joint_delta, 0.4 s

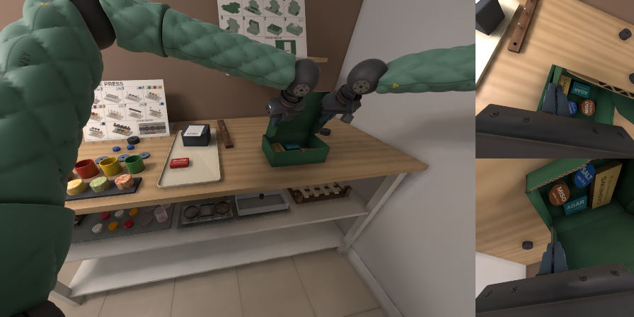R joints 132 47 -124 113 -93 53 55, 810 -196 1005, 57 17 -81, -23 97 4, 2. L joints 126 22 -111 111 84 -83 113, 744 -8 1005, 54 22 -81, 44 -90 5, 2. Torso joints 460. Base. Camera 148 17 1237, 81 17 -57, 20 -98 0

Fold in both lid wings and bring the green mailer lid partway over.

R443590509612151415661501 L520453429600301461614501 B500500500
